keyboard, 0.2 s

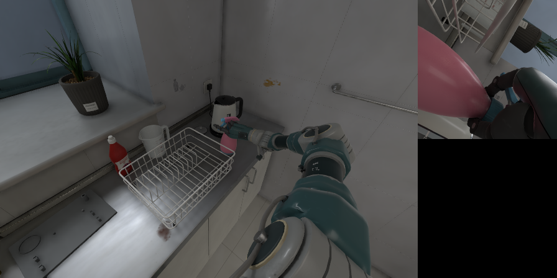R 114 541 741, -19 14 97, -98 -2 -19, 50, tips 27 37 124, 26 72 126, 2 133 121, -10 40 66, -21 39 59. Base. Head -50 40. Camera 717, 0 65 76, 100 0 0

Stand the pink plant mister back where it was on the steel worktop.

> x15
